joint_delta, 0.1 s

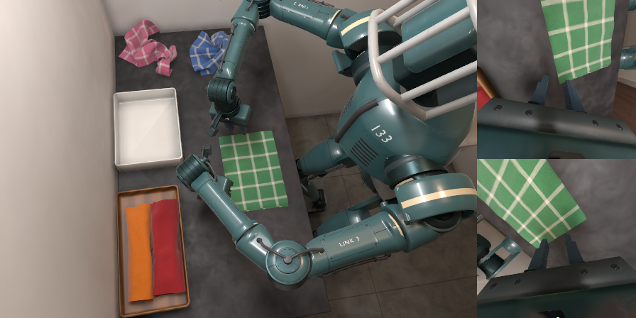R joints 81 45 -95 109 94 -87 1, 370 -167 74, -25 2 -97, 86 -45 -24, 32. L joints 82 13 -95 73 -78 91 -56, 449 34 71, -33 -1 -94, -86 42 30, 31. Torso joints 324. Camera 511 372 1063, -12 -40 -91, -99 15 6

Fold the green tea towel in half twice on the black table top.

R502523492576463520637500 L501496502519476489451503 T501
